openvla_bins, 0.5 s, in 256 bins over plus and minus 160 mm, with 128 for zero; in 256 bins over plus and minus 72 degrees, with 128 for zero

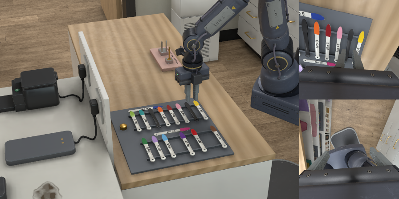R 551 -446 2060, 2 85 52, 86 -28 42, 110. L 149 -8 1765, 3 84 54, 93 -22 30, 18. Base. Camera 1000, -2 -85 -53

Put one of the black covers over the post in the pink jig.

128 128 128 128 128 128 255 131 151 123 128 133 131 41 128 128 128
